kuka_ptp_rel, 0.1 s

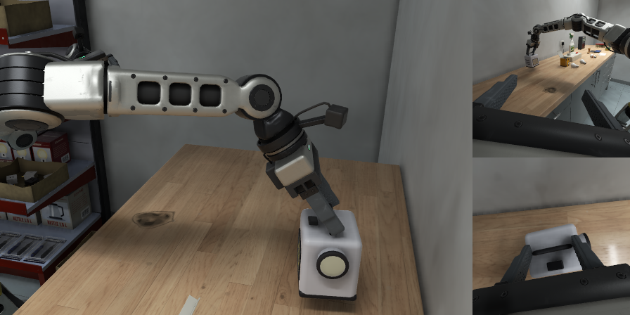R joints -49 125 28 52 -70 52 26, 565 -628 1072, 46 -34 -82, -60 -80 0, 67. L joints 36 25 -3 108 113 -85 124, 408 100 1149, -4 -100 -7, -95 6 -30, 110. Torso joints 406. Camera 145 -1065 1410, 46 80 -39, 86 -50 0

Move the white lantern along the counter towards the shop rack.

R: PTP_REL {A1 0.17, A2 0.04, A3 -0.06, A4 0.15, A5 -0.11, A6 0.08, A7 0.15}
R: GRIP(56.8)
L: PTP_REL {A1 0.02, A2 0.03, A3 0.06, A4 -0.04, A5 0.07, A6 -0.04, A7 0.00}
